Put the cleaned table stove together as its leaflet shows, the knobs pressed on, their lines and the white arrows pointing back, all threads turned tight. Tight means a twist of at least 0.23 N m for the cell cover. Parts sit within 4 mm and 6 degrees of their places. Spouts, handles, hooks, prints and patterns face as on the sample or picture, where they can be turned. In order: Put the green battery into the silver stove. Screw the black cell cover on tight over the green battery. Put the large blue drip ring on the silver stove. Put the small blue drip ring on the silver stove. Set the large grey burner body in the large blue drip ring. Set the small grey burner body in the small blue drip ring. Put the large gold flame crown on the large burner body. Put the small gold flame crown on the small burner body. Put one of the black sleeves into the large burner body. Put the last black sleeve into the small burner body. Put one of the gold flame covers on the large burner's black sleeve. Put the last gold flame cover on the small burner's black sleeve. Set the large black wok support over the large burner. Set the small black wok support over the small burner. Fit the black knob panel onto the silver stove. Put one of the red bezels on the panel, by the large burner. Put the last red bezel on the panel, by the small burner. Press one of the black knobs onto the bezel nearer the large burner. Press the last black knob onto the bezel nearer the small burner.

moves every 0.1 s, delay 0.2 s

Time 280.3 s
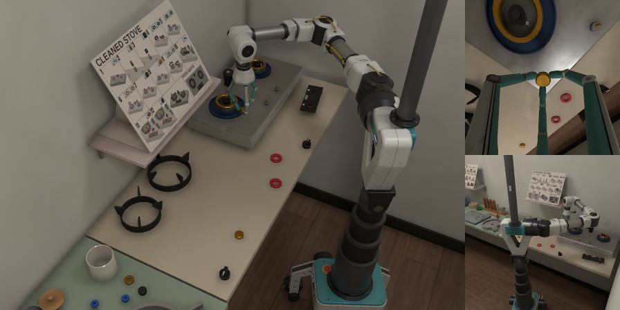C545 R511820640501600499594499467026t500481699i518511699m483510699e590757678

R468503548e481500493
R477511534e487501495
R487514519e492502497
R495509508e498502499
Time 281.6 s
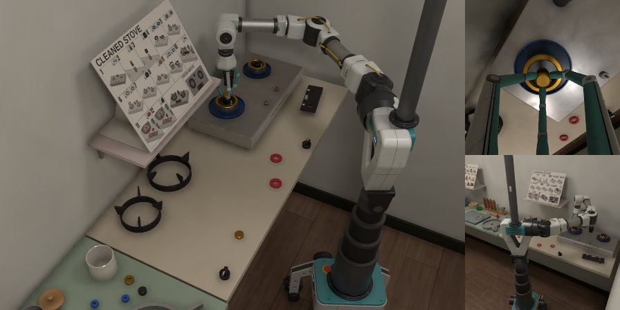C545 R495823664500600500594500467026t500482699i517511699m483510699e584756676

hold
R501498498
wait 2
R500501499500500499500
R500503499
R500505499i487492496m514493495
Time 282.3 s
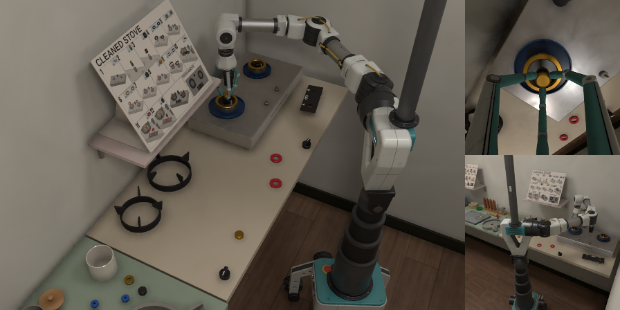C545 R495823664500600500594500467026t500482699i517511699m483510699e584756676

R500505498
R501505498
R501505498
R501504499
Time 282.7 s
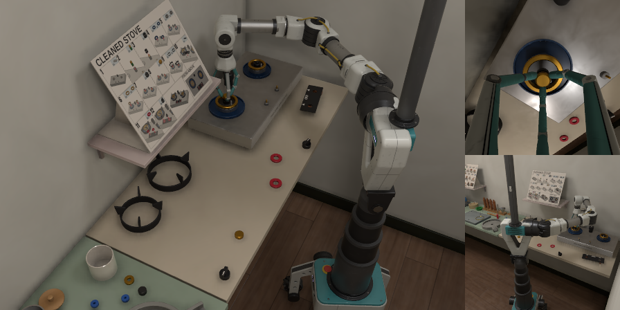C545 R495825664501600500594499467026t500481699i518511699m483510699e583757675

hold
hold
hold
hold
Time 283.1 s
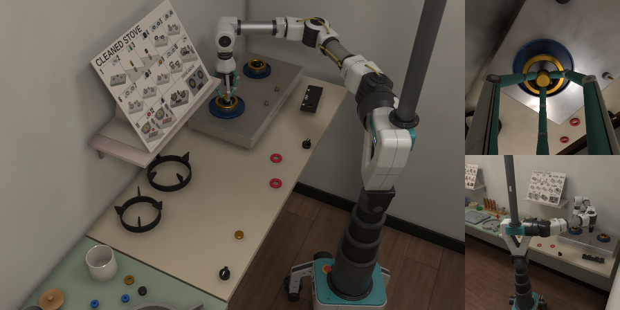C545 R495827664501600500594499467026t500481699i518511699m483511699e583757675

Rt500505499i493496498m507496498
R501499498t500501500i500500501m500500501
Rt500499500i501500500m499500500
Rt500498500i501501500m499501500
R501500499t500498499i501501499m499501499
Rt500497500i502501500m498501500
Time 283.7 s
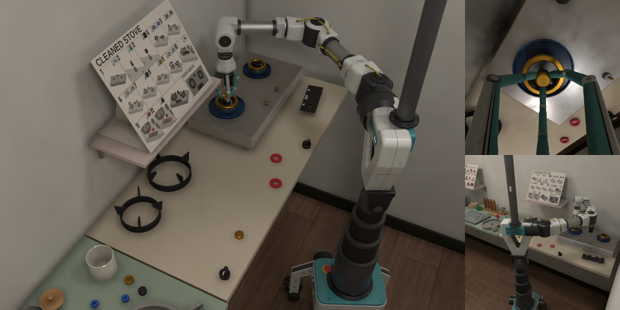C545 R495827664501600500594499467029t500480699i519511700m482511699e583757675

Rt500496500i503502500m497501500
Rt500496500i502501500m497501500
R501493499t500496500i503501500m496502500
R501485499
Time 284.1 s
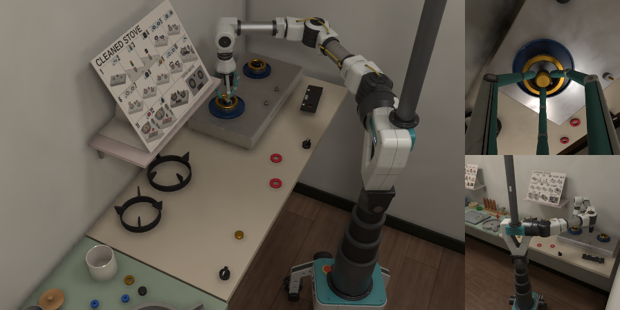C545 R495827664501600500594499467035t500477699i521513699m480512699e583758675

R506476492t500498501
R515470481
R526473468
R535484456
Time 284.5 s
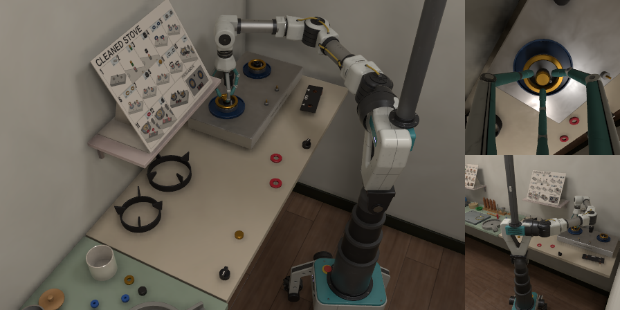C545 R495824664501600500594499467042t500472699i524514699m476514699e583757675

R539496447
R540503442
R539507439
R537508438
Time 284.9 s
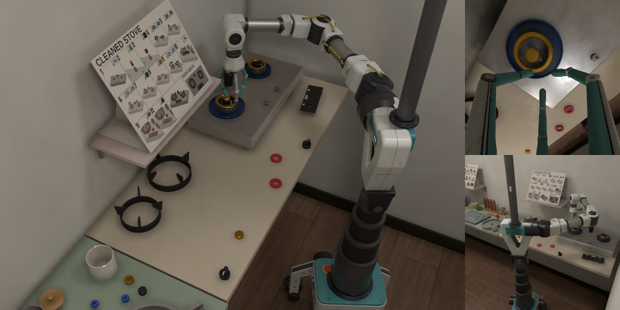C545 R505818652500600501594500467043t500472700i524514699m476514699e589756677

R535509437
R532509436e493500498
R529509434e486499495
R526509433e479498492
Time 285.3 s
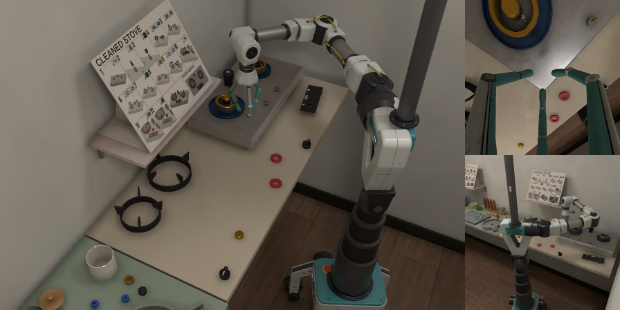C545 R517821632500600501594500467043t500472700i524514699m476514699e591757678

R523509431
R519509431
R515509430
R511509429
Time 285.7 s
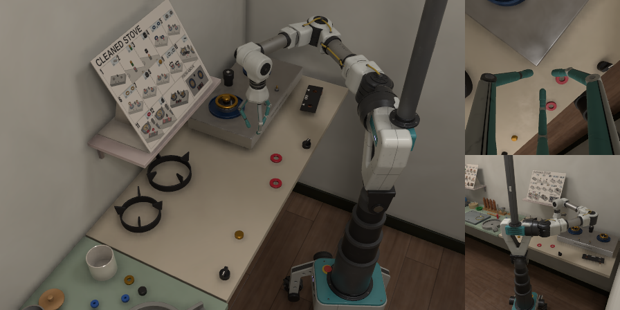C545 R525824611501600501594500467043t500472700i524514699m476514699e584757676

R508509428e450498469
R504509428
R500509428
R497510429
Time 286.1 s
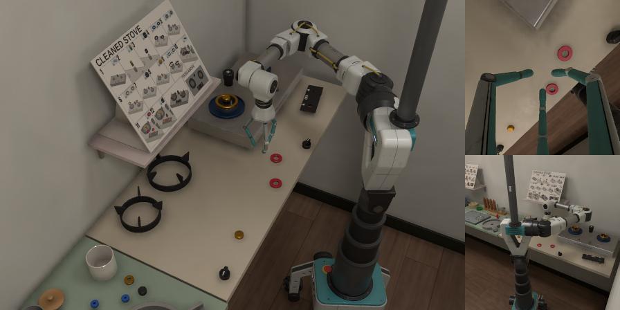C545 R529827588501600501594499467043t500472700i524514699m476514699e568756666

R493510429
R489509430
R486509431
R482509431e463502442
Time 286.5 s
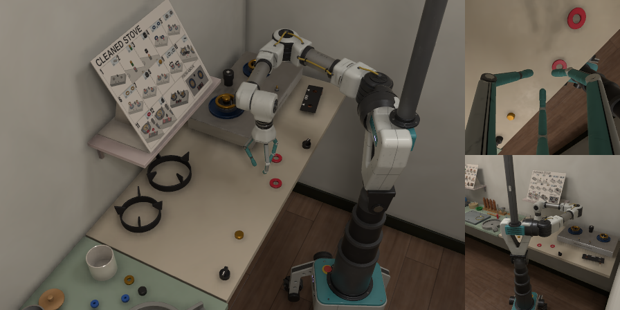C545 R528831565501600501594499467043t500472700i524514699m476514699e549757650

R479509432e467503440
R477509433
R474509434
R472510436500501502500
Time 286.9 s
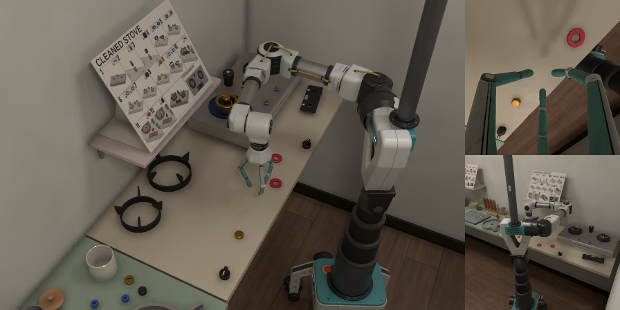C545 R523834543502600501594499467043t500472700i524514699m476514699e536758629

R471514439
R471520443
R475525454499500501500
R484528470
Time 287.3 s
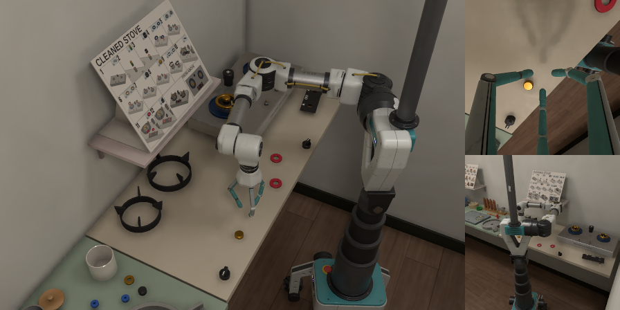C545 R514838522501600501594499466043t500472700i524514699m476514699e528760608

R492523485
R498514494
hold
hold
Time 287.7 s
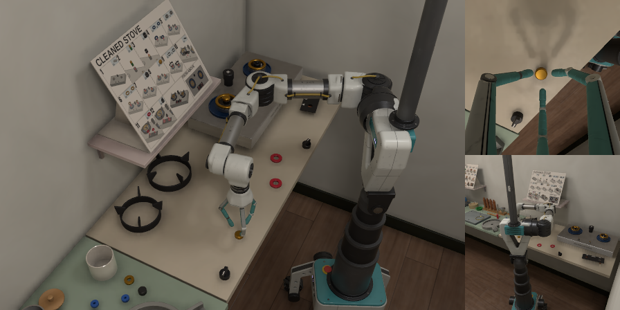C545 R507846510501600501594499466043t500472700i524514699m476514699e526765596

hold
hold
hold
hold
R501499500
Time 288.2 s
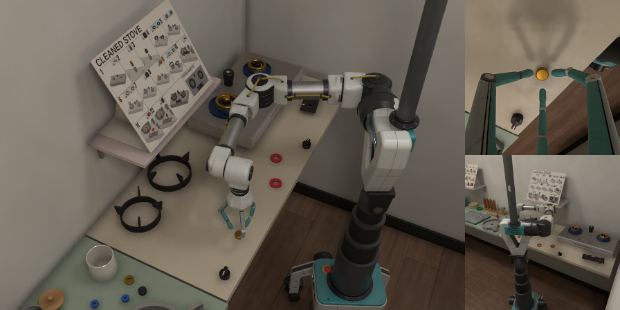C545 R507848510500600500594500466043t500472700i524514699m476514699e526766596

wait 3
R500508499
R500516499
R500521499
R501520499
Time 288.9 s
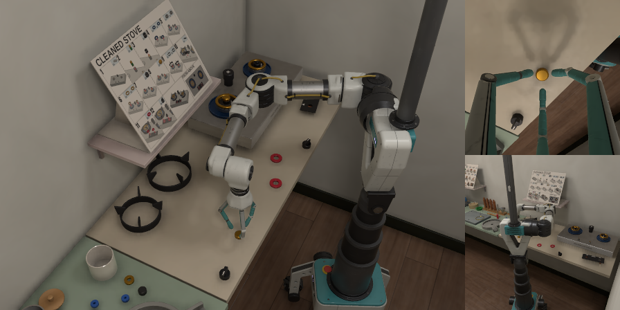C545 R507848510500600500594500466043t500472700i524514699m476514699e526766596

R501514498500499501500
hold
R501502499
hold
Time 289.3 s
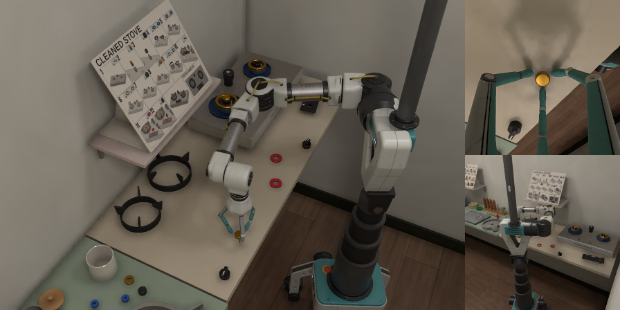C545 R506855510500600500594500467043t500472700i524514699m476514699e527770596

hold
Rt500505500i497498501m503498501
hold
Rt500505500i496498500m504498500
Rt500505500i495498500m505497500
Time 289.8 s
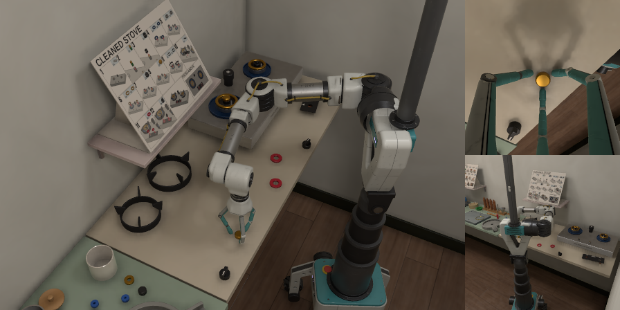C545 R506855510499600500594501467042t500473700i524514699m476514699e527770595

Rt500505500i495498500m505497500
Rt500505500i496498500
Rt500505500i495498500m505497500
Rt500502499i497499499m503498499
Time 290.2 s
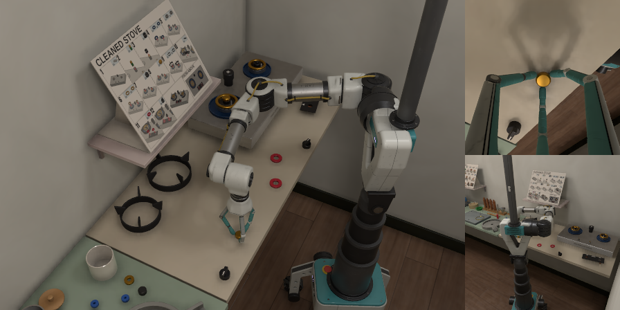C545 R507855510500600500594500467031t500481700i520512700m480511700e527770596

Rt500505498i492495497m508495497
Rt500509496i487492495m513492495
R501496499t500511496i486492495m515491495
R501487500t500510497
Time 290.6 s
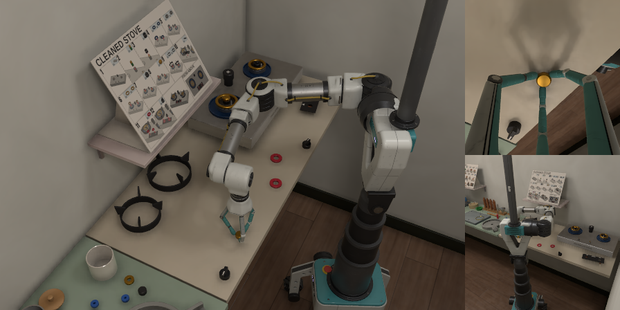C545 R506855510500600500594500467028t500482699i519511699m481511699e527770596

R503477509
R507468524
R511468542
R514474556
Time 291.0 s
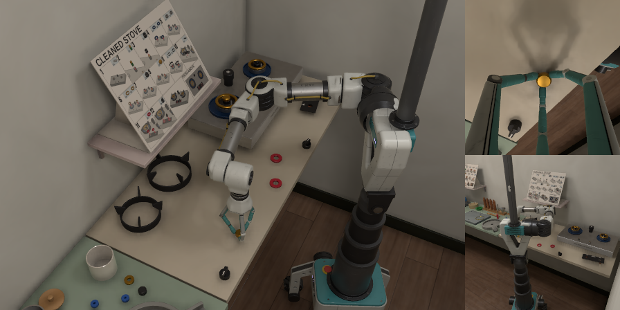C545 R507852510500600500594500467026t500484699i518511699m482510699e527768596

R515481565
R516486568
R516488569e526491566
R515489569e530491564
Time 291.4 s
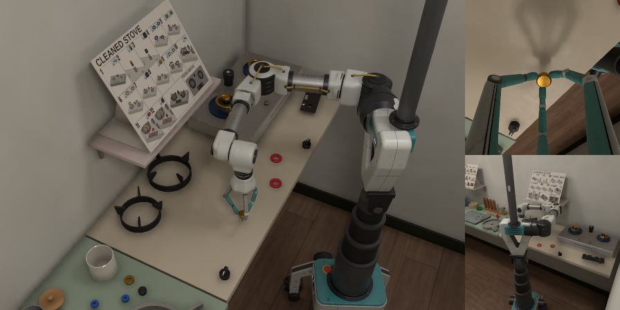C545 R510844527499600500594501467026t500484699i518511699m482510699e529763613

R515489569
R515490569
R514489569
R513489570
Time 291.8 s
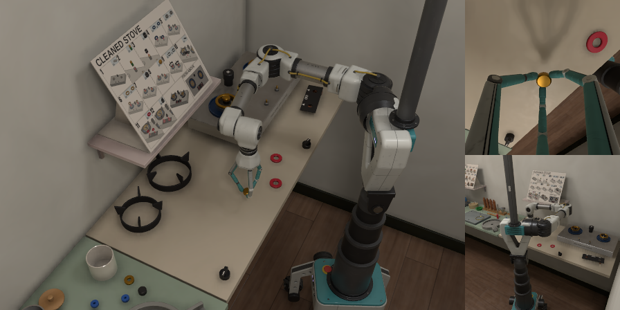C545 R514840550499600500594501467026t500484699i518511699m482510699e539760635

R513489570
R513490570e555496552
R513490570e558496548
R512490569m515493496e559497543
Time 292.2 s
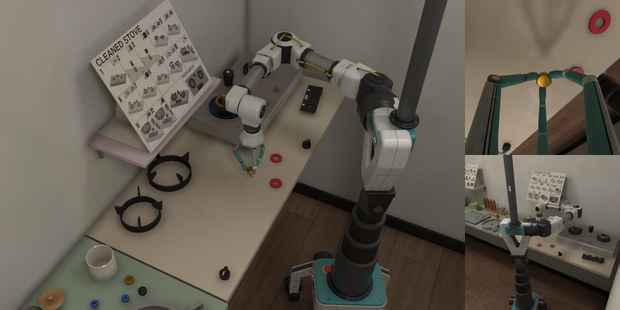C545 R518837573499600500594501467026t500484699i518511699m482510699e553759655

R511489569e560499538
R511489570
R511489570
R511490571
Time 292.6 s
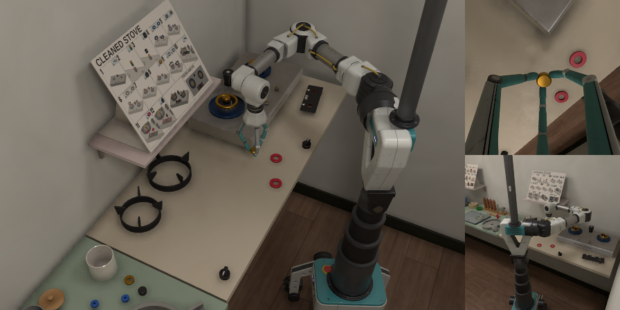C545 R522834596499600499594501467026t500484699i519511699m483511699e572758669

R510489570
R509489570
R509489570
R508489570501501500500i486493496m514491495
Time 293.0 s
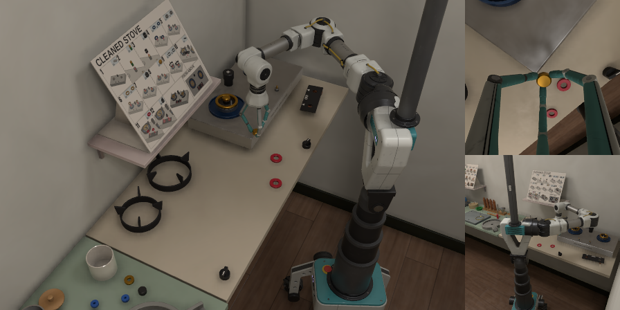C545 R525831620499600500594500467026t500484699i519511699m483511699e591759678

R508489571
R508489571
R507489571
R507489571
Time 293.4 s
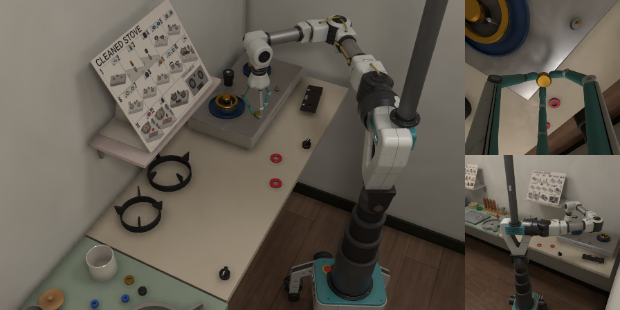C545 R527828643500600500594500467026t500484699i518511699m482511699e607759682

R506489571
R506489570
R506489570
R506489570
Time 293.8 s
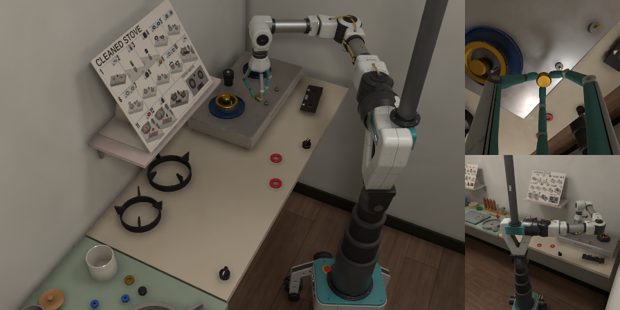C545 R528825667500600500594500466026t500484699i518511699m482510699e616760683

R505489571
R504489571
R504489571t500509498m515493495
R503489570
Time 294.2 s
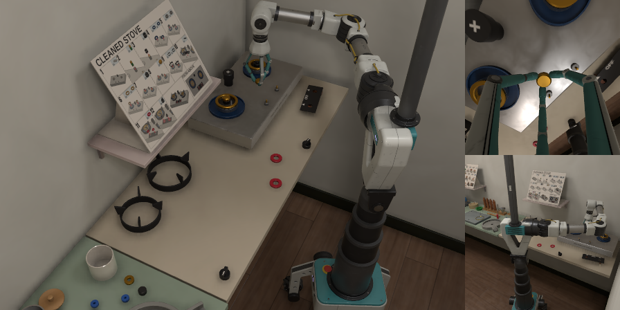C545 R530822690500600499594500466026t500484699i518511699m482510699e619760684

R503492569
R503496568
R503504557
R502512541
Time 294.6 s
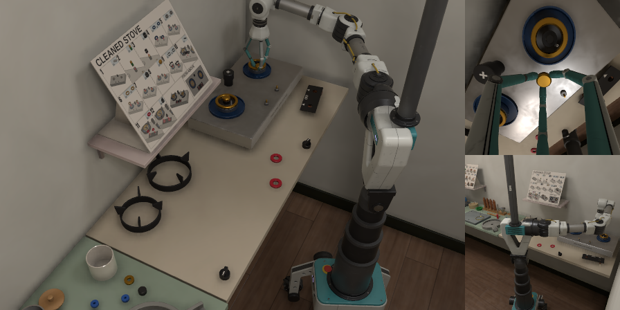C545 R530819714500600499594500466026t500484699i518511699m483511699e614759683

R502514523
R502510510
hold
hold
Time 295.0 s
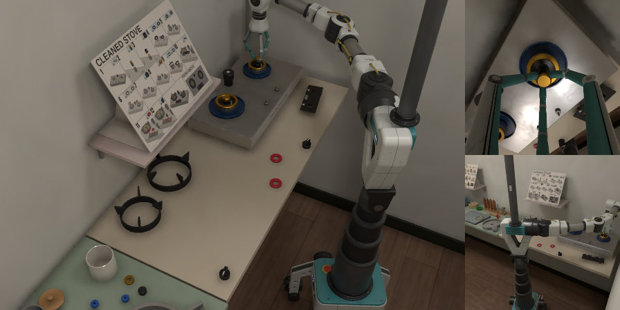C545 R530822730500600499594500466026t500484699i518511699m483511699e607759682

R501498498501500500500
hold
R500498498m515491494
R499499498499500499500
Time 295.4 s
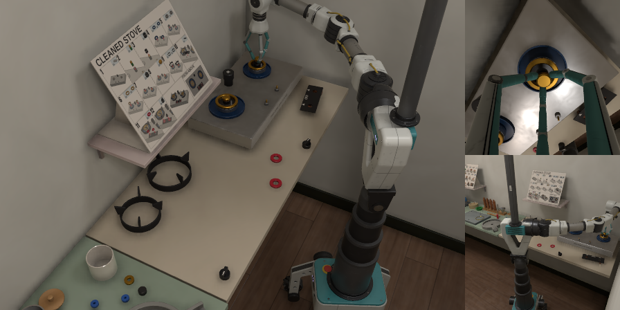C545 R530824731500600500594500466026t500484699i518511699m483511699e607759682

R497500498497500499500
R497502498
R499504499
R501505499
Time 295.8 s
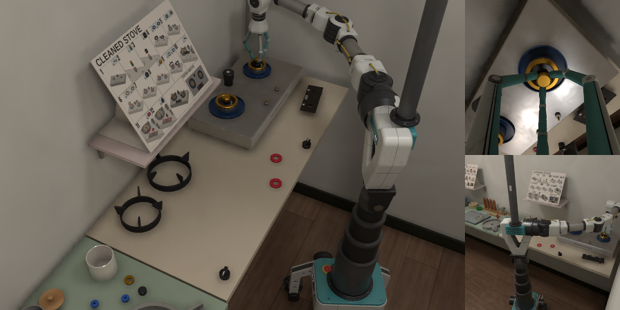C545 R530824731500600499594499466026t500483699i519511699m483510699e605759682

R502506498
R501504498
hold
R501499498500500500500
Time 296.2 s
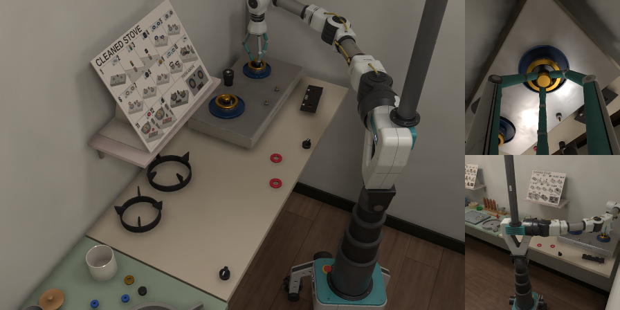C545 R529826731501600498594498466026t500483699i519511699m483510699e604760682

hold
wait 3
R501498497
hold
hold
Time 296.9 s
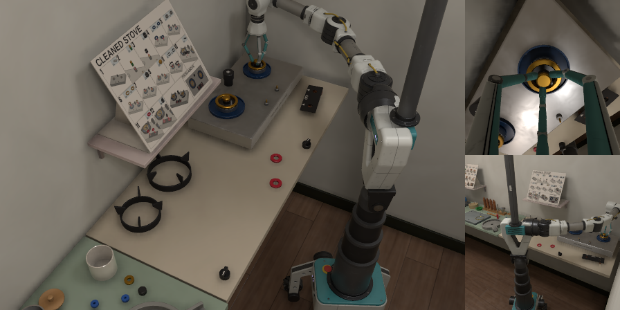C545 R529827731501600498594498466026t500483699i519511699m483510699e604760682

hold
Rt500507498i489495497m511494496
Rt500502499i496498499m504498499
Rt500499500i501500500m499500500
Rt500499500i501501500m499500500
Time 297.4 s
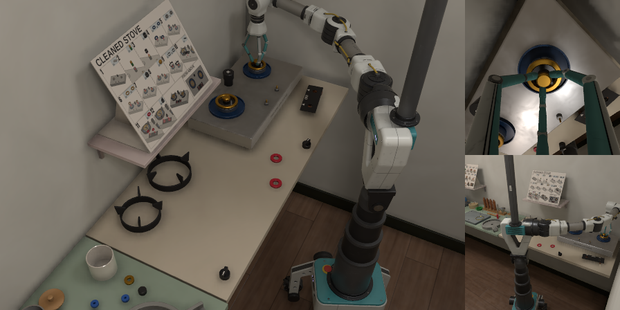C545 R529827731501600498594498466026t500483699i519511699m482511699e604760682

Rt500498500i501501500m499501500
Rt500498500i502501500m498501500
Rt500493500i504503500m496503500
Rt500493500i504502500m496502500
Ri501501500m498501500
Ri499499500
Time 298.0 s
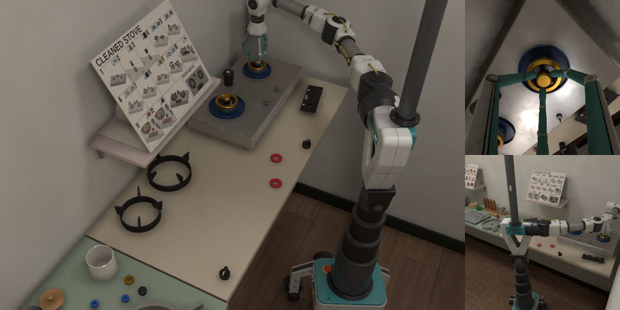C545 R529827731501600498594498466035t500478699i522513699m479513699e604760682

hold
R502495498
R502492498
R501489498
R501488498
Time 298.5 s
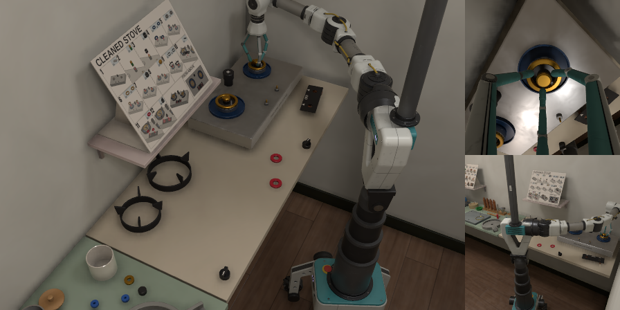C545 R529826731501600498594498466040t500473699i523513699m477514699e604760682

R501490498
hold
hold
hold
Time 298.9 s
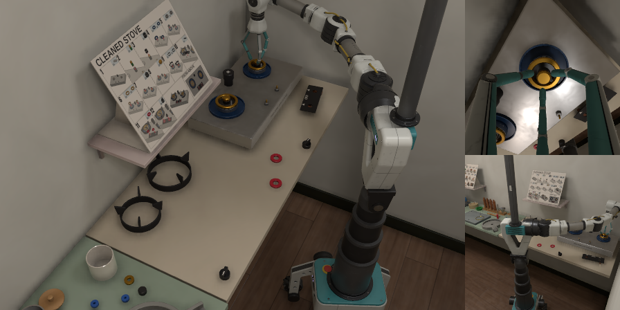C545 R529823730501600498594498466040t500473699i523513699m477514699e604759682

hold
R501490498e492504499
R500481495
R495473481501500502500
R488472463502501503500
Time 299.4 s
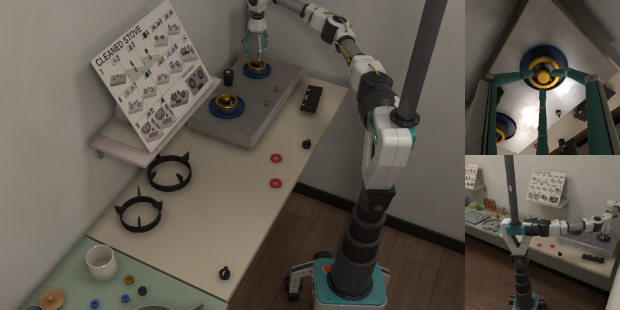C545 R529822730501600498594498466040t500473699i523513699m477514699e603759682

R483479446503501505500
R480488436503502506500
R480496431503502506500
R481500428503502506500
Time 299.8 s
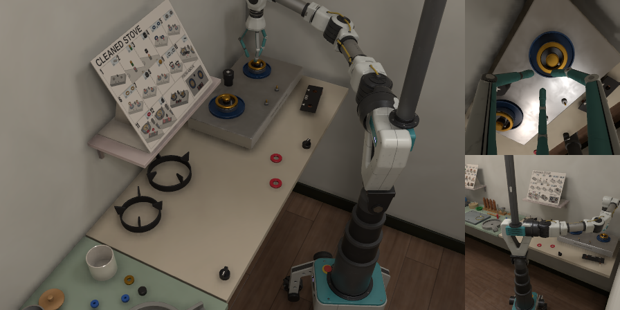C545 R525814719497600500594503466040t500473699i523513699m477514699e607760682

R482502427502502506500
R483502426502501506500
R483503427502501507500
R484502426502501507500
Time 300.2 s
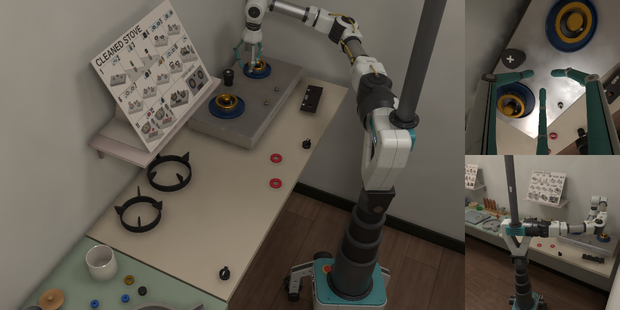C545 R518815697491599505593511464040t500473699i523513699m477514699e612760683

R484502427502502507500
R484502427502502507500
R483502427503502507500e480500498
R483503427503501506500e474498497
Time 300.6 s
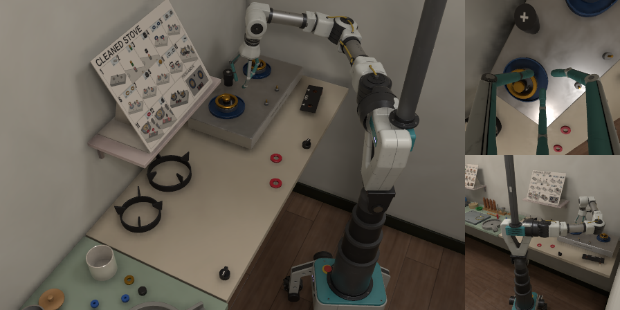C545 R512816674483598508591519463040t500473699i523513699m477514699e611761683

R482504427503501506500
R481505428503501506500
R480507429502502507500
R479508430502502507500
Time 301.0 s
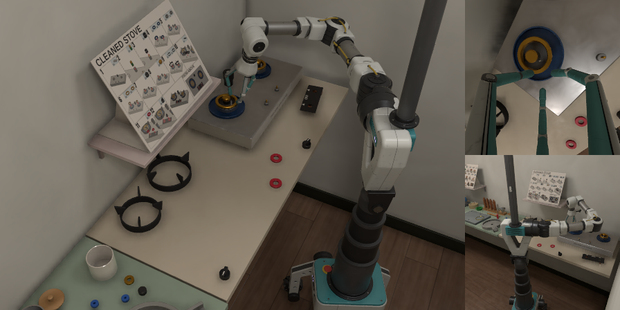C545 R505817650476596513589527462040t500473699i523513699m477514699e602761682

R477510431502502507500
R475511431503501507500e447503478
R472512432503501507500e445503474
R469512433503501507500e443503468
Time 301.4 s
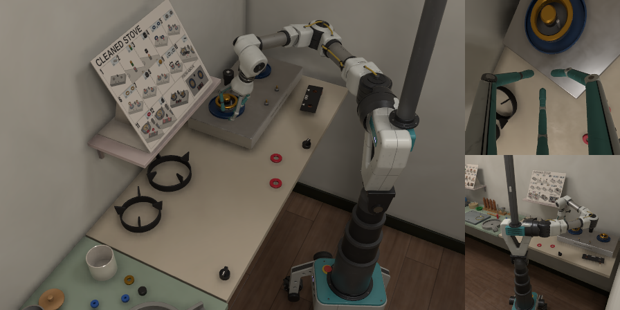C545 R497820628469594516585535461040t500473699i523513699m477514699e587761677

R467512436503502507500e443504463
R464512437503502507500
R462513439503501507500
R458512441502501507500
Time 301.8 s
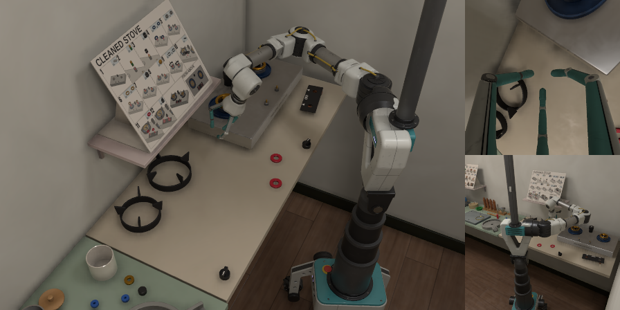C545 R487824607463591520582542461040t500473699i523513699m477514699e567762666

R456512445502501508500
R456511449503501508500
R462509459503501507500
R471507469502501505500
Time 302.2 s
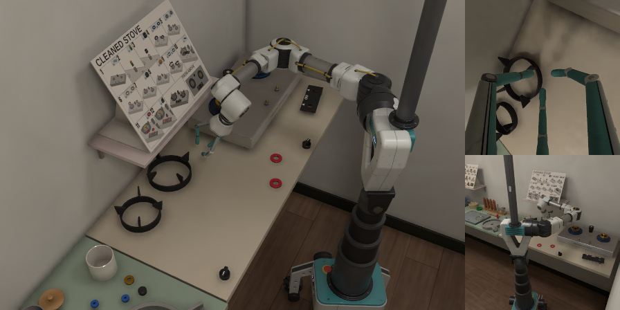C545 R472828589456587523578549461040t500473699i523513699m477514699e550765651

R483504482
R492501491500500502500
hold
hold
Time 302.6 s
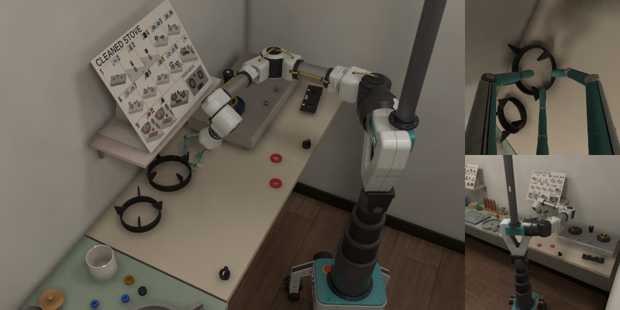C545 R463831579453584526575554461040t500473699i523513699m477514699e541767639

hold
hold
Rt500515503i496499503m504497503
Rt500547502i489497508m510493508
Rt500576490i486498512m511492512
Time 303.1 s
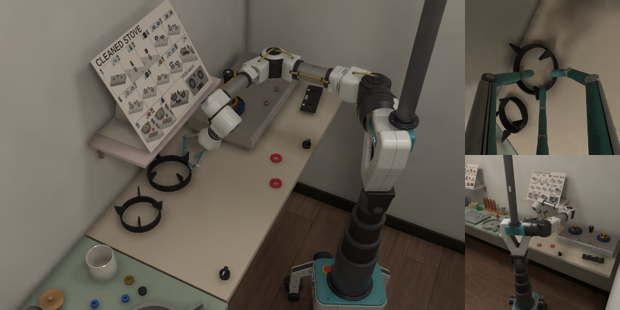C545 R462831579452584525574554461040t500474699i523513700m477514700e540767638

Rt500582472i477493508m520488508
Rt500549476m516490503
Rt500519487
Rt500507494i498499500m503499500
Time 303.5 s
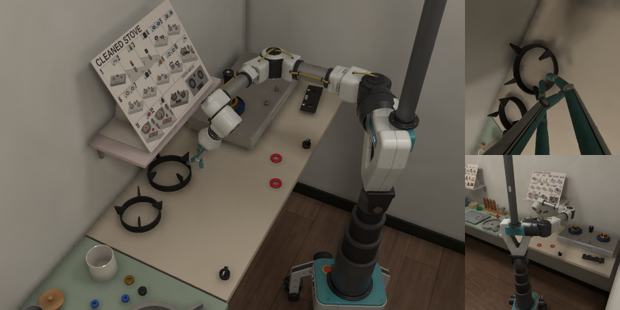C545 R462831579452584525574554461043t500566684i504509713m493503713e540767638

Rt500495504i490492494m511496494
Rt500470517i501496481m500503482
Rt500442524i509498455m493508456
Rt500440516i519504445m482515449
